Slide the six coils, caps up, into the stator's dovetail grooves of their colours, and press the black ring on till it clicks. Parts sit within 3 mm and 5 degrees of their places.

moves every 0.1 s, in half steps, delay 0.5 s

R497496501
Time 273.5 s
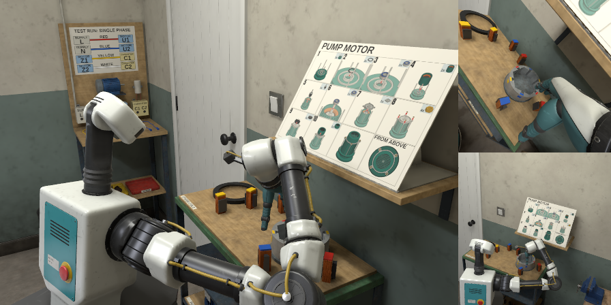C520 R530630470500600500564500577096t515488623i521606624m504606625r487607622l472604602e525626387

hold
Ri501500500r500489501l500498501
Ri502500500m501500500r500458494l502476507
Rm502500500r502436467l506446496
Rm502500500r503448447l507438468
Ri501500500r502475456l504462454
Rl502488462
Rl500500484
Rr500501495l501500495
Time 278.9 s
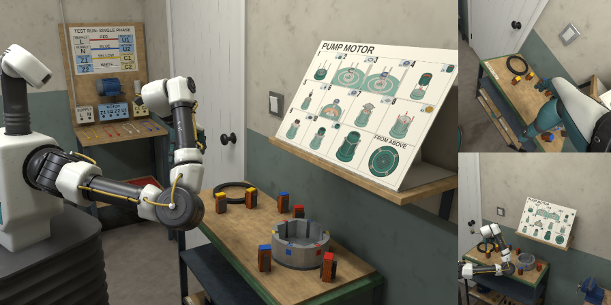C520 R468603522500600500563500578096t515488623i524605624m506606625r490540566l479539560e468611450

hold
hold
hold
R509490513512504506500t500504501i500494501m500495500
R526480533527510514500t500512501i500485501m500488500
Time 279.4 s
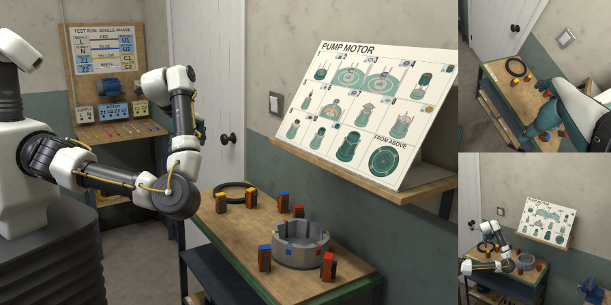C520 R468599522500600499563501577096t515488623i524605624m506606625r490540566l479539560e466605448

R542470555545518523500t500511501i500486501m500488500
R549462570558524527500t500513500i500489500m500488500
R556456583569530528500t500512500i500489500m500488500
R557458585573530528500t500513500i500489500m500488500
R556460587575528529500t500503500i500501500m500499500
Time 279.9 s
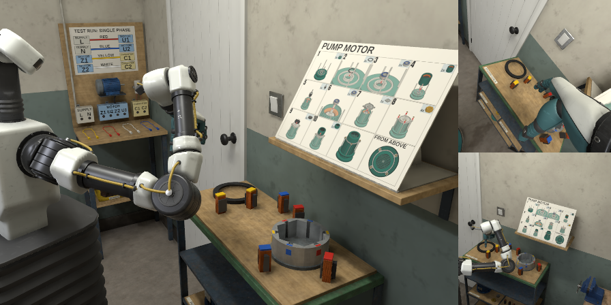C520 R469598525497600504565498576096t515490624i524601625m506604625r490540566l479539560e466605448

R556464585575526529500t501517499i500494500m500493499r500501498l500500499
R551468580578522528500t500504500i500497500m500495500r500501500l501500500
R547470576578520528500i500496500m500495500
R541472564578516527500t500511498i499493499m500493499r500499500l501500500
R539472556578514527500t500498500i500500499m500499500r500499500
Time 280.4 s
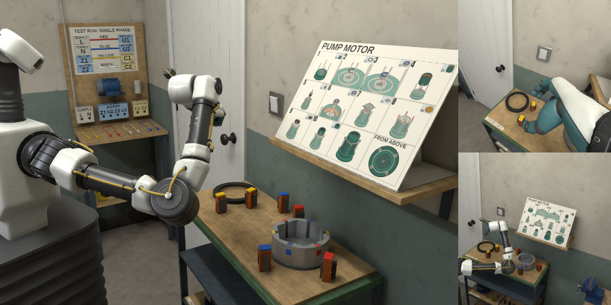C520 R484587548481578559583480553057t515510624i524582626m506584625r490540566l479539560e465609447

R538474544578512527500i500501500
R535474533580510528500m500503501
R531476523579508525500
R527480514580506523500
R524482506581504521500
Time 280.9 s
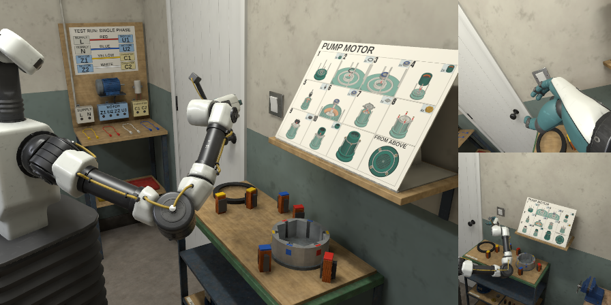C520 R496578567480522595594477525039t516522624i523575625m506576625r490540566l479539559e463622454

R528490503579504522500
R529496504578504524500
R525502504578502524500
R518506505576500523500
R513510505576498523500
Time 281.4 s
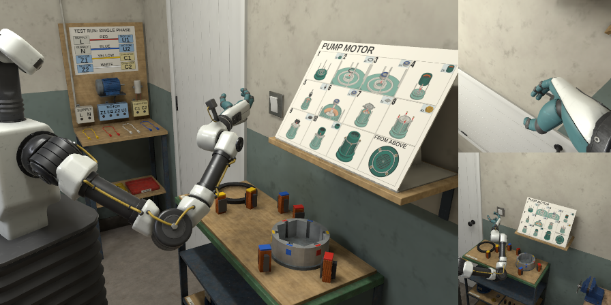C520 R505571573486461591599486509049t515515624i523579626m506579626r490540566l479539559e459636466

R509512505576498523500
R504516502576498523500
R499518497575498525500
R494520495575498525500
R489524490575498525500
